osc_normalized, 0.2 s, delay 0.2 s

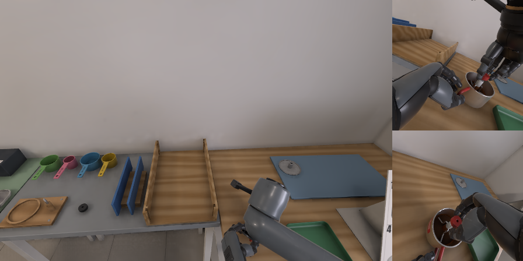R 491 -184 94, 1 0 -100, 78 -63 1, 33, tips 17 22 123, 26 71 124, 6 72 124, -13 40 66. L 420 -133 46, 54 -67 -50, -78 -63 0, 18, tips 17 -29 123, 25 -64 125, 6 -64 124, -13 -40 66. Base. Camera 137 9 648, 81 8 -59, 10 -99 0

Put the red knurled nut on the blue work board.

[0.000, 0.000, 0.000, 0.000, 0.000, 0.000, 0.56, 0.000, 0.013, 0.000, -0.002, -0.020, 0.000, 0.000, -0.020, 0.000, 0.000, 0.000, 0.000, 0.000, 0.000, 0.000, 0.000, 0.000, 0.000, 0.62, 0.000, 0.000, 0.000, 0.000, 0.000, 0.000, 0.000, 0.000, 0.000, 0.000, 0.000, 0.000, 0.000, 0.000, 0.000]
